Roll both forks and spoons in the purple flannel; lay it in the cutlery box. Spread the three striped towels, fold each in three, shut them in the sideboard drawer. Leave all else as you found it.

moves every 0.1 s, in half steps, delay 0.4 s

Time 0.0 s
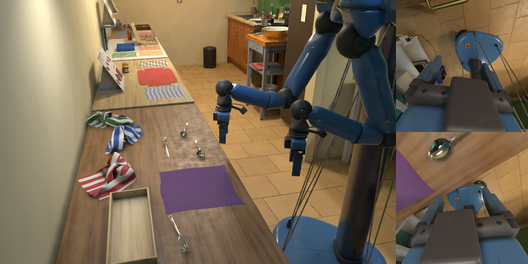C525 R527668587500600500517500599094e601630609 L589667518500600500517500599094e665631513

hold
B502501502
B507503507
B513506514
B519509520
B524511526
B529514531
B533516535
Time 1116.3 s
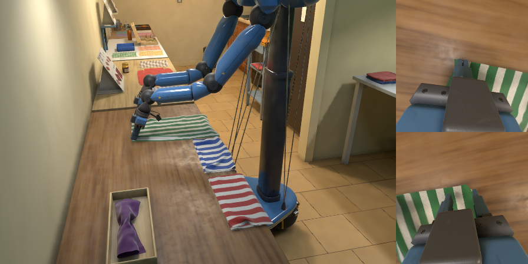C525 R411682680460591492481500598048e508621715 L415686626460591492480500598003e517615628

R509508502
R510512503
R510514503
R509514502
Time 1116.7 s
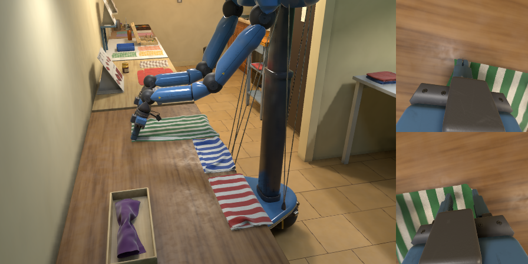C525 R411683680460591492481500598048e508621716 L415686626460591492480500598003e517615628

R509512502
R513506502
R520504503
R525504504
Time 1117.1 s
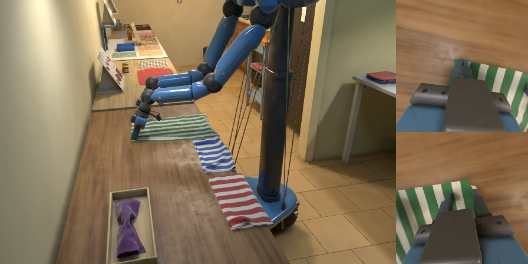C525 R413685681460591492481500598048e510622716 L415686626460591492480500598003e517615628

R529504504
R528502503
R518500503
R506496502
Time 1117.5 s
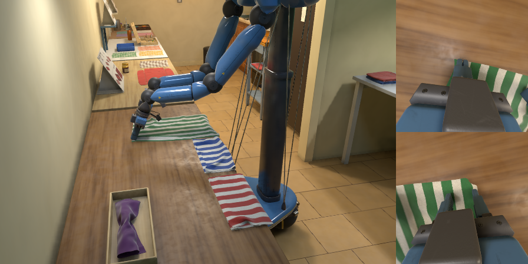C525 R418686682459591492481500598048e514625718 L415686626460591492480500598003e517615628

R498488499
R490482497
R481482496
R476488495
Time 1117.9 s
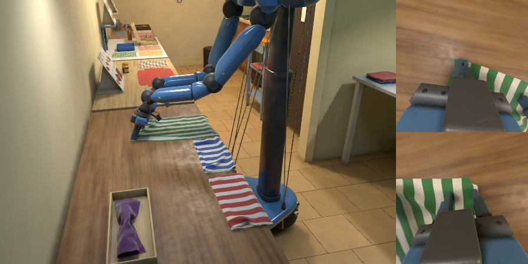C525 R422685682460591492481500598048e518626719 L415686626460591492480500598003e517615628

R478494496
R485498496
R491498498
hold
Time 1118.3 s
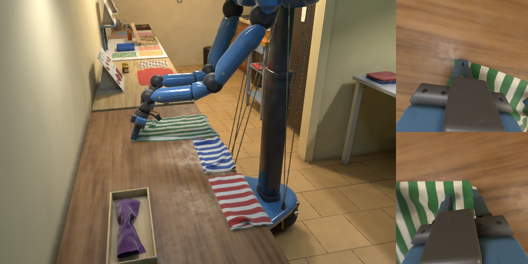C525 R418682681460591492481500598048e515625718 L415686626460591492480500598003e517615628

hold
hold
R501506498
R502510497
